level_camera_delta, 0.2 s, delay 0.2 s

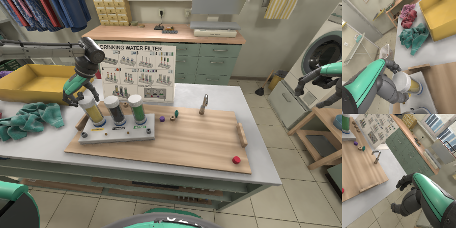R 428 263 309, 0 100 2, -39 -2 92, 44, tips 15 17 124, 24 76 125, 7 76 126, -10 40 66, -21 39 60. L -353 358 407, 0 100 1, 95 0 31, 65, tips 15 -7 125, 24 -86 126, 6 -87 125, -10 -40 62, -22 -40 57. Base. Head 7 45. Camera 1394, 0 73 68, 100 1 0

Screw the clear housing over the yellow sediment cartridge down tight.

R501500501500500500501t500499500m500500500r500500500l500499500 L500500501500444500500t500500500i500500500m500499500r500500502l500500502 B500500500
